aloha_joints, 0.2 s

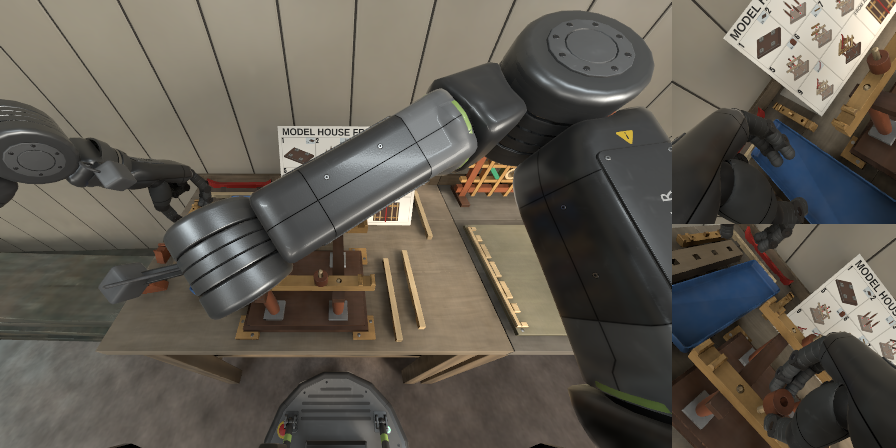R joints 117 -3 -92 120 74 -89 108, 301 115 1007, 2 -4 -100, 97 26 1, 19, tips 15 28 125, 24 62 126, 6 62 126, -10 42 58, -22 42 52. L joints 88 78 -67 122 86 -71 20, 426 293 1023, -1 0 -100, -91 42 1, 38, tips 15 -20 125, 24 -73 125, 7 -74 125, -10 -41 66, -21 -39 60. Torso joints 262. Base. Head 0 45. Camera 106 3 1348, 66 0 -75, 0 -100 0
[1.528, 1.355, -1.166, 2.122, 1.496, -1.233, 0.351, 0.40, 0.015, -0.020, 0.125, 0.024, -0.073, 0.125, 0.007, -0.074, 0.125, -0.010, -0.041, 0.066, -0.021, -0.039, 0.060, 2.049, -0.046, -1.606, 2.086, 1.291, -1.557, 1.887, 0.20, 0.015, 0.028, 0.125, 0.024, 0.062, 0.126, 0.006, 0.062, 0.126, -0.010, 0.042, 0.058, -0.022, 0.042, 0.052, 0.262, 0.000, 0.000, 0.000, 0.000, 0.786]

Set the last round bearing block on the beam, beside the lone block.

[1.528, 1.356, -1.166, 2.122, 1.497, -1.233, 0.351, 0.40, 0.015, -0.020, 0.125, 0.024, -0.073, 0.125, 0.007, -0.074, 0.125, -0.010, -0.040, 0.065, -0.021, -0.039, 0.060, 2.049, -0.046, -1.606, 2.086, 1.291, -1.557, 1.886, 0.04, 0.017, 0.036, 0.123, 0.024, 0.057, 0.124, 0.007, 0.058, 0.124, -0.010, 0.042, 0.059, -0.021, 0.041, 0.053, 0.262, 0.000, 0.000, 0.000, -0.001, 0.783]
